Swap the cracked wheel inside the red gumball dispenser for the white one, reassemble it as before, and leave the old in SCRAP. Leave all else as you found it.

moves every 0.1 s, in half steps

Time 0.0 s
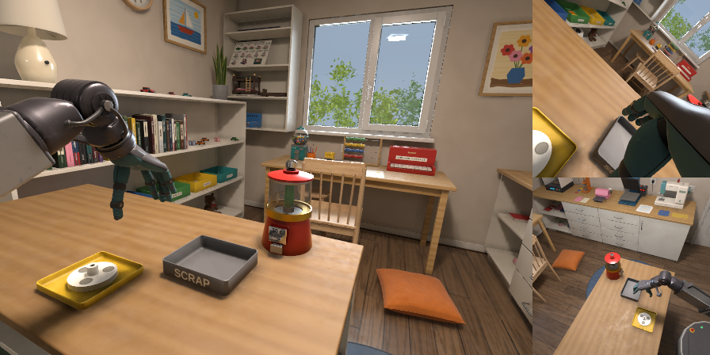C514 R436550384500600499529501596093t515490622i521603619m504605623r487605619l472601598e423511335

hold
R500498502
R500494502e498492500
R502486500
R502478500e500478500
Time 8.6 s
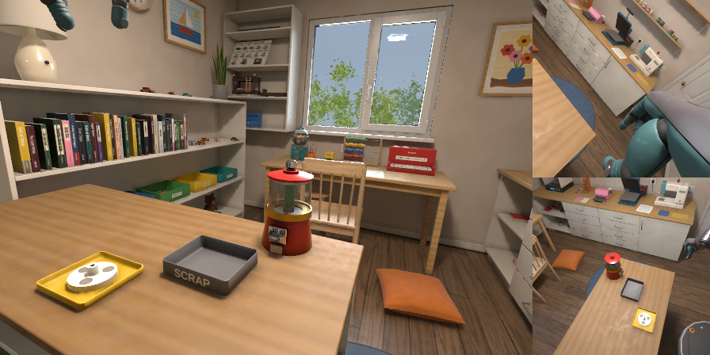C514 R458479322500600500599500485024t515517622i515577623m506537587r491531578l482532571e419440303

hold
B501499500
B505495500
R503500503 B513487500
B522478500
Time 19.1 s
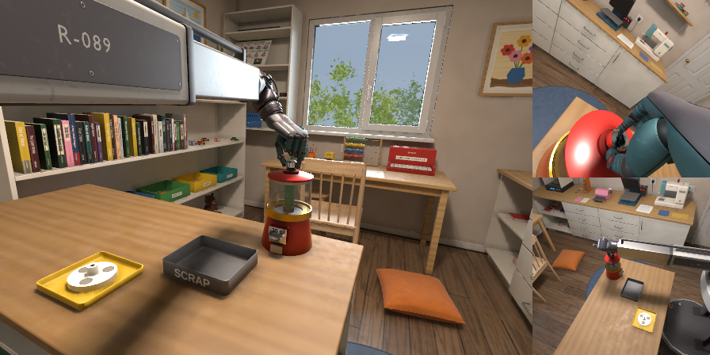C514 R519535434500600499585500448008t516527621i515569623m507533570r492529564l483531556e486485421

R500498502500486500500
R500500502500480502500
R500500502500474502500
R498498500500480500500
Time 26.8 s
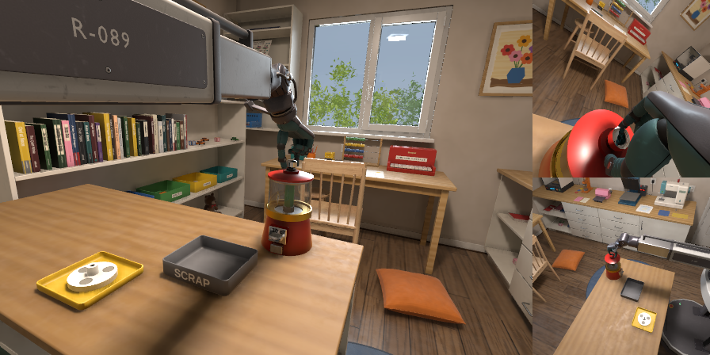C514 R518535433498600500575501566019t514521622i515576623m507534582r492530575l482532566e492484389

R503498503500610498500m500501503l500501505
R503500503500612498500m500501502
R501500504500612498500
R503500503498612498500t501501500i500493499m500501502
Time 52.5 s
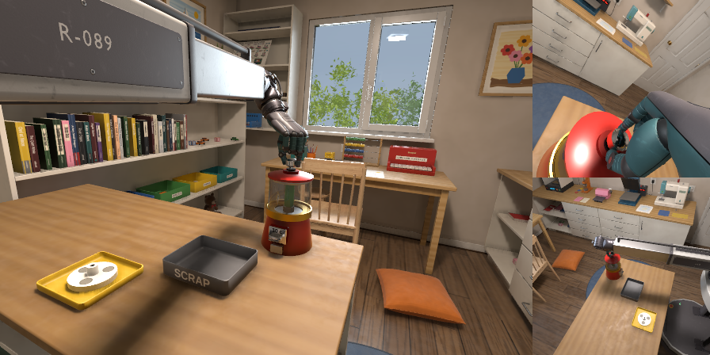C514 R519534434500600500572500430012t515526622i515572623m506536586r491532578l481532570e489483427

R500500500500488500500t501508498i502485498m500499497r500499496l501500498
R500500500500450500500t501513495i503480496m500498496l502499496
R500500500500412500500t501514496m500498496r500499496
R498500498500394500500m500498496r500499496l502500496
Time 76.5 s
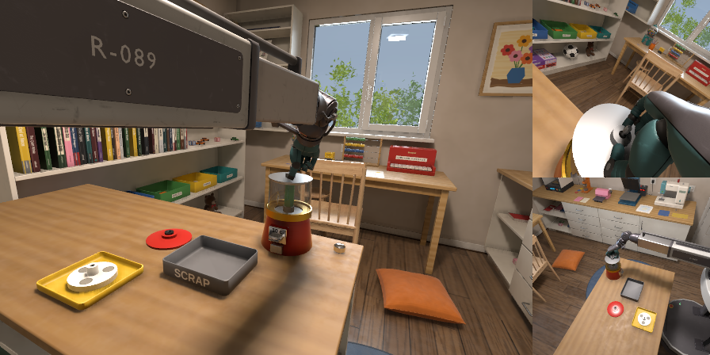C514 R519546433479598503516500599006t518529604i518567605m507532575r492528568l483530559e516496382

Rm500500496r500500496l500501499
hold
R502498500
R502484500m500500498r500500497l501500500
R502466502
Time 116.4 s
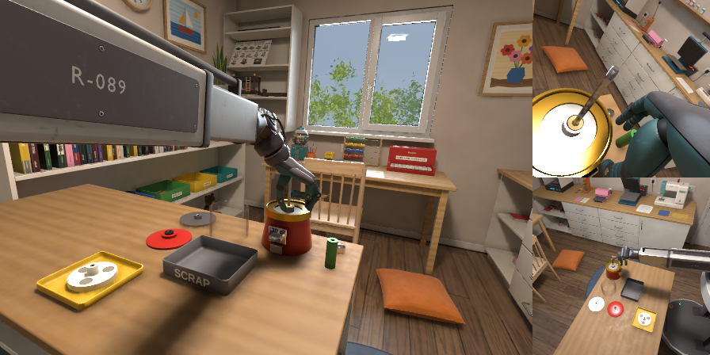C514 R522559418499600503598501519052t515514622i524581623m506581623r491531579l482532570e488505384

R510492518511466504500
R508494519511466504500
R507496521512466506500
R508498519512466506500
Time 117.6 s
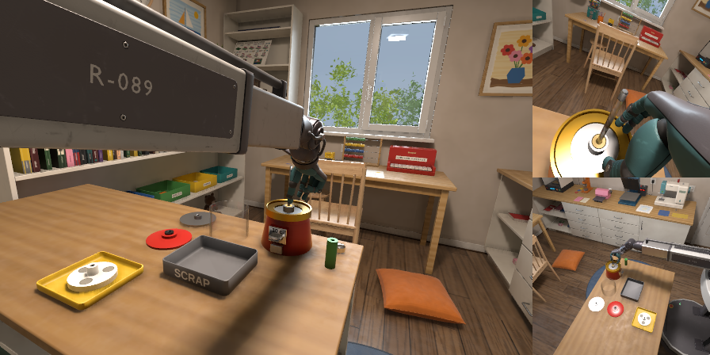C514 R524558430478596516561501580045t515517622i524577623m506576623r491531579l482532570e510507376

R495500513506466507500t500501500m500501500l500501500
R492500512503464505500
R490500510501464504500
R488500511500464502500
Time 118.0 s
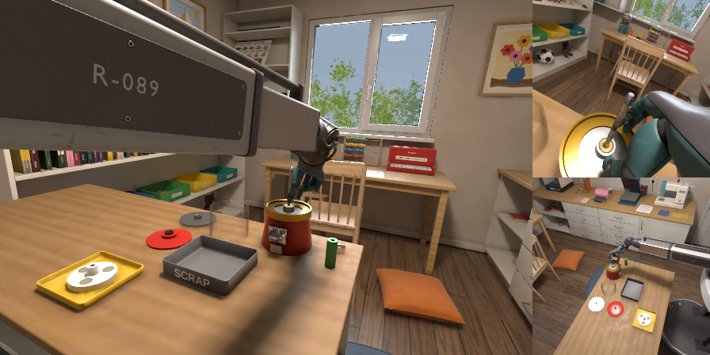C514 R522558432469594511535500594044t515518622i524576623m506577623r491531578l482533570e517508379

R488500509500468502500
R489500507500472502500
R495500505500482502500
R498500502
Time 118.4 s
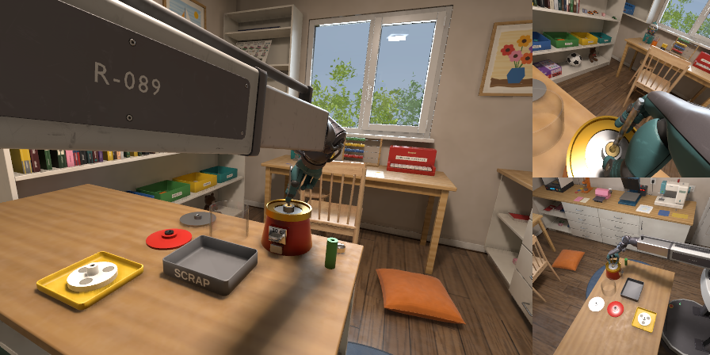C514 R519558434467594506516500599044t515518622i524576623m506577623r491531578l482533570e522508382

hold
hold
hold
R502506500
R502510500
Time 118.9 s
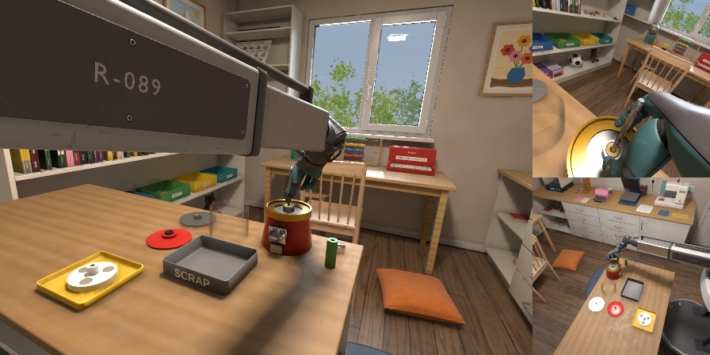C514 R519558434466594506516500599044t515518622i524576623m506577623r491531578l482533570e522508382

R500510500
R500510502
R500512502
R500512500
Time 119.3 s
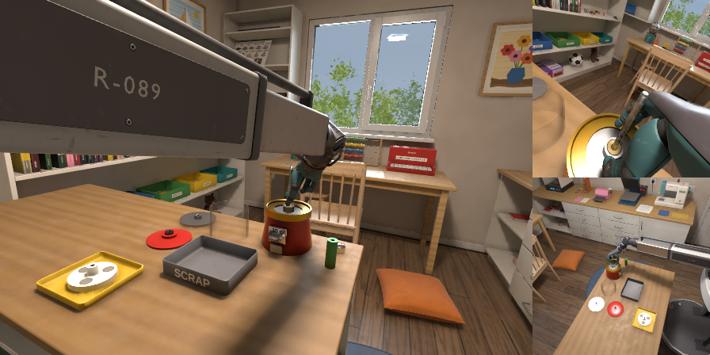C514 R519561434466594505516500599044t515518622i524576623m506577623r491531578l482533570e522510382

R500510500500500498500
R500510500
R500510502
R500510502
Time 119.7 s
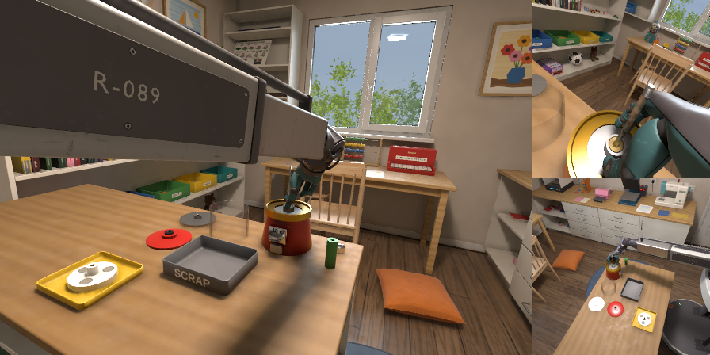C514 R519563434467594505516500599044t515518622i524576623m506577623r491531578l482533570e521512382

R500512500
R500512500
R500510500
R500506500
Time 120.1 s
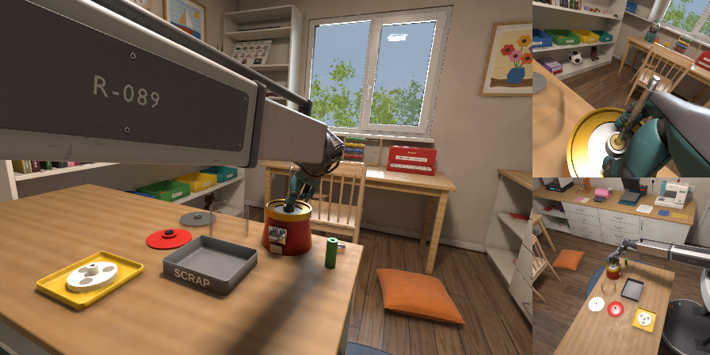C514 R519565434467594505516500599044t515518622i524576623m506577623r491531578l482533570e521514382

R500506500
R502506502
R502506502
R500500500
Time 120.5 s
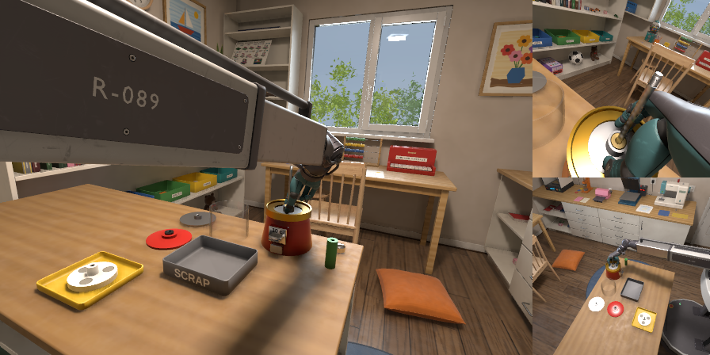C514 R519566434467594506516500599043t515518622i524576623m507576623r491531578l482533570e521515382

hold
hold
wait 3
R502500502t500501500i500498500m500498500
Rt500504500i500495500m500495500
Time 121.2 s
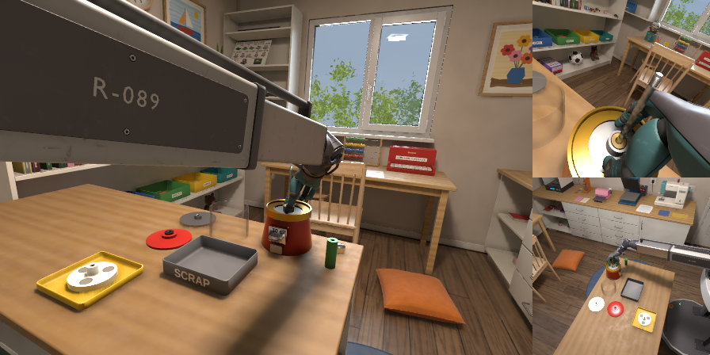C514 R519566434467594505516500599043t515518622i524576623m506577623r491531578l482533570e521515382

Rt500508500i500491500m500492500
Rt500510500i500494500m500490500
Rt500509500i500494500m500495500
Rt500499500m500498500
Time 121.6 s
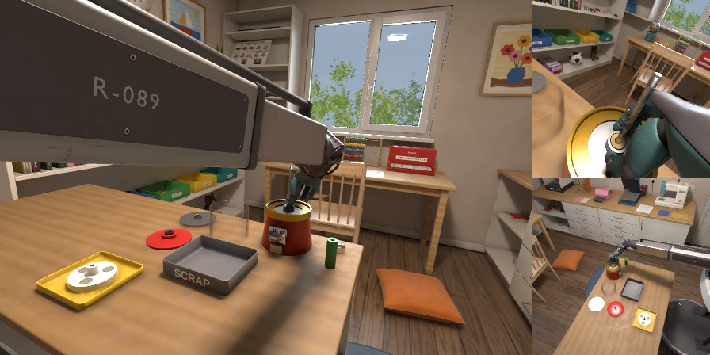C514 R519566434467594505516500599028t515525622i524568623m507568623r491531578l482533570e521514382

Rt500506498i499496499m500496498r500499498l501500500
Rt501513495i499493498m499492497r500499496l501499497
Rt502520493i499491497m499491496l502499496
Ri499492498r500499496
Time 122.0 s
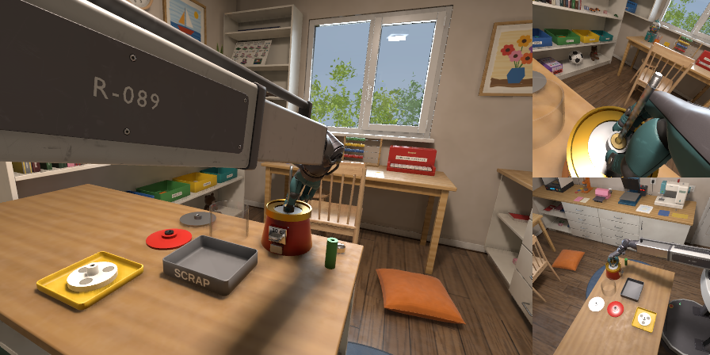C514 R519566434467594505516500599025t516526622i524566623m506567623r491531576l482532568e521515382

Rt501519494i499491498m500490497r500499496l502500496
Rr500499496l501499496
Rr500499496l501499496
Rr500499496l501499496
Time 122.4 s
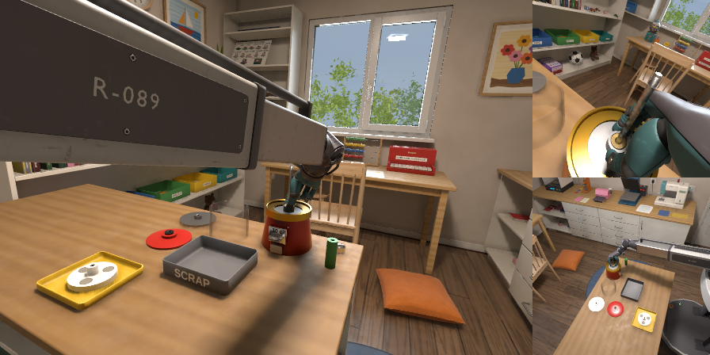C514 R519566434467594505516500599025t516526622i524565623m506567623r491529572l483531562e521515382

Rt501514496i499493499m500493498
Rt500505499i499498500m500498499r500500501l500500501
Rt500499500i500501500m500501500
Rr500501502
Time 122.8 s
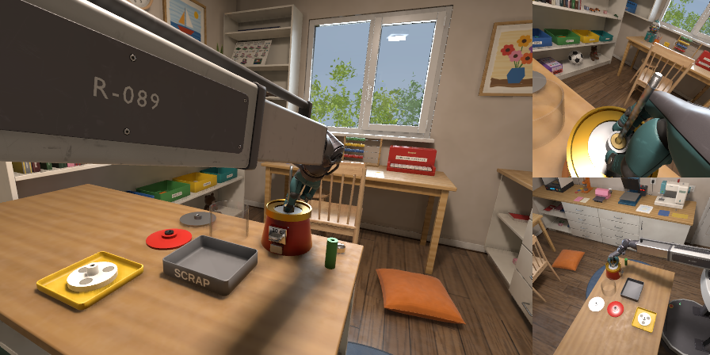C514 R519566434467594505516500599028t515525622i524567623m506568623r491529572l483530561e521515382

Ri500501500m500501500l500501502
Rt500499500i500501500m500501500
Ri500502500m500502500
Rt500499500
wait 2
R502502500t500502500i499499500m500499500r500501505l499501508
Rt500505500i499496500m500495500
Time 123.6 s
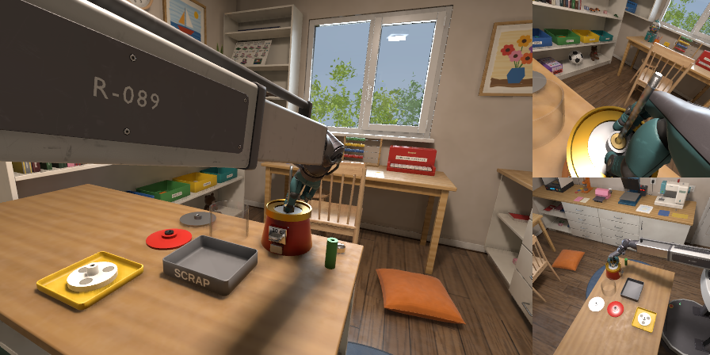C514 R519566434467594505516500599031t515524622i524569623m506570623r492530574l483531564e521515382

R500504500r500501504
R500504500t499500500i500498500m500495500
Rt500507498i500497499m500498499r500500499
Rt501515496i499494499m499494498r500499496l501500497
Rt502521493i499491498m499491496l502499496
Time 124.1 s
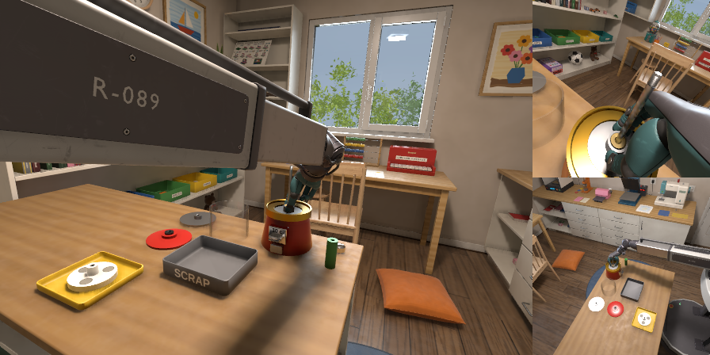C514 R519566434467594506516500599027t515525622i524567623m507568623r492531578l482532570e521515382

Rr500499496
Ri499490498m500490497r500499496l502499496
Rr500499496l501499496
Rr500499496l501499496
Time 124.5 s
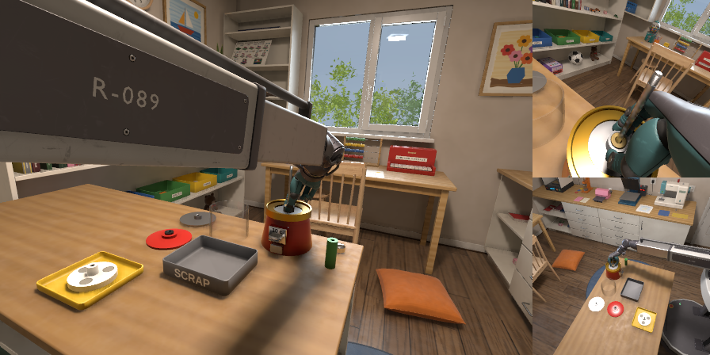C514 R519566434467594506516500599025t516527622i524566623m506567622r492530573l484530564e521515382

Rr500499496l501499496
Rr500499496
Rr500499496l500500498
R500502500498500502500r500499496
hold
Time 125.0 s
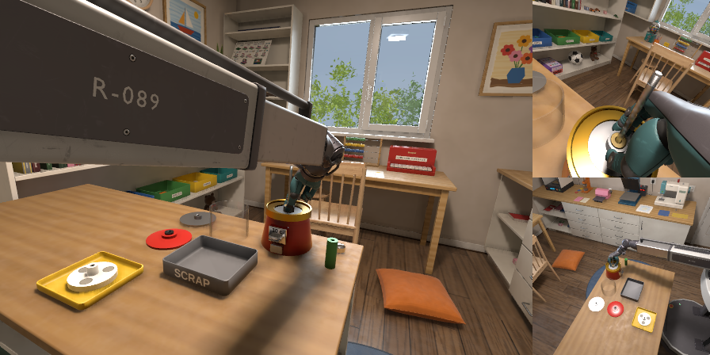C514 R519566433467594505516500599025t516527622i524566623m507567622r492528568l483530559e522515382

Rr500500497l500501499
hold
R500500502
R500498502r500501497l501501499
R500496500t501517495i498492498m499492498
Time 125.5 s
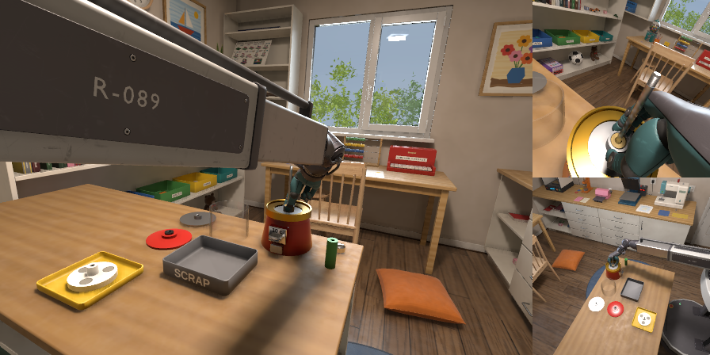C514 R519566434467594505516500599024t516527622i524566623m507568623r492528565l483531557e522515382

R500492500t501513496i498493498m500493498
R500490500
R500488500t502515496
R502484500500500498500t502517495i499492498m499491497
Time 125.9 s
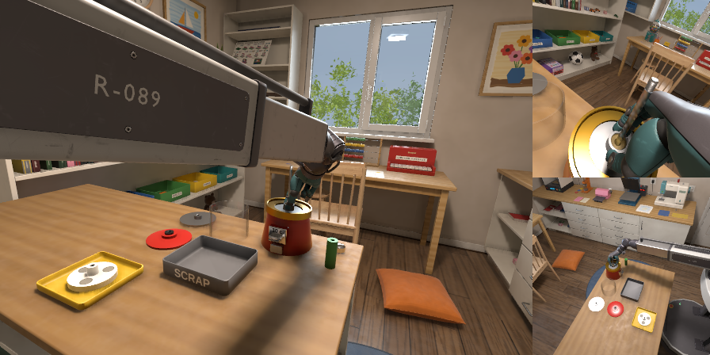C514 R519564434467594505516501599025t515527622i523566623m507568623r492529564l483531556e522513382

R502482500t502519494i499491498
R500478500t502520493i499490498m499490496
R500478500m500490496
R502484502
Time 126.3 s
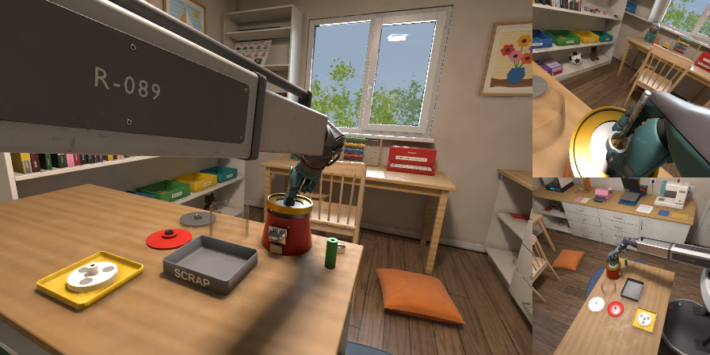C514 R519560434467594505516501599024t515527622i524566623m506568623r492529564l483531556e521510382

hold
hold
R500498500
hold
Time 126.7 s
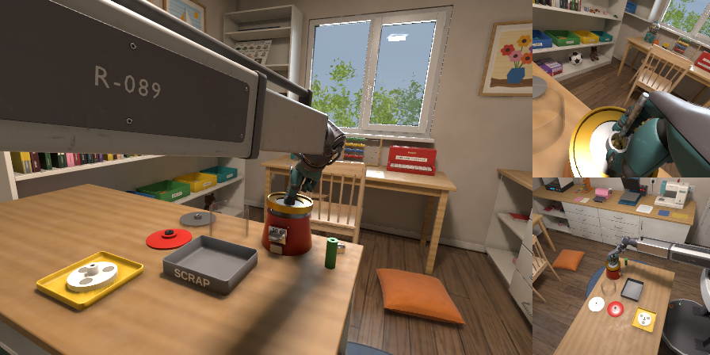C514 R519560434467594505516501599024t515527622i524566623m506568623r492529564l483531556e521509382

hold
hold
R500486500500500498500
R500470500
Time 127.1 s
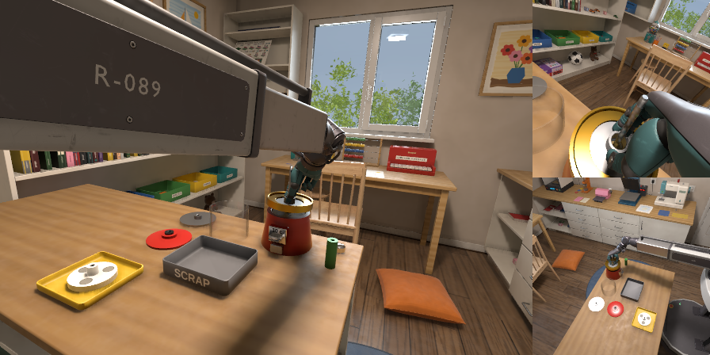C514 R519558434468595505516501599024t515527622i524566623m506568623r492529564l483531556e521509382

R500448498
R500434498500500498500
R502422500
R500416500500500498500
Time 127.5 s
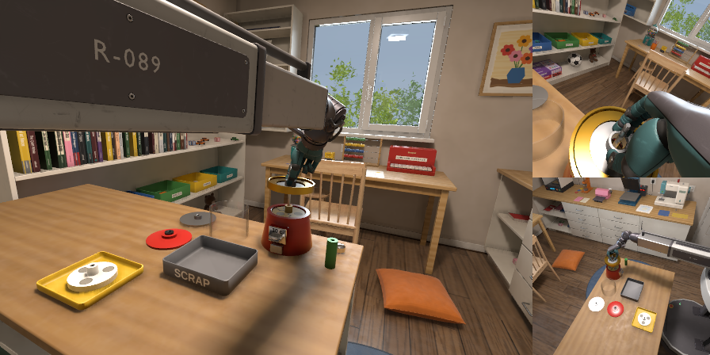C514 R519544434469595505516501599024t515527622i524566623m506568623r492529564l483531556e520498382

R500412500500500498500
R500412500501500496500
R500416500
R499422496500500498500
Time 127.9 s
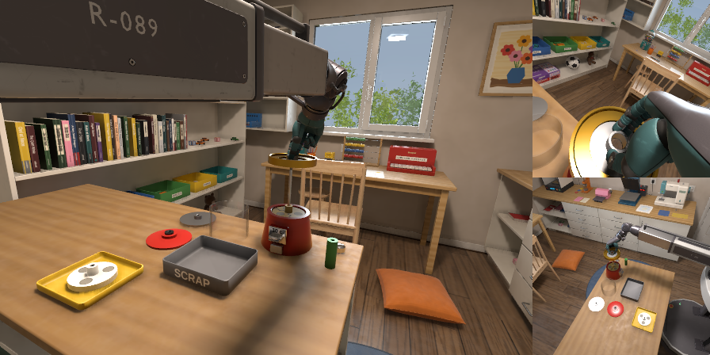C514 R519527433472596505516500599024t515527622i524566623m506568623r492529564l483531556e519482382

R501440485
R502464473
R502492454500500500500
R503512440
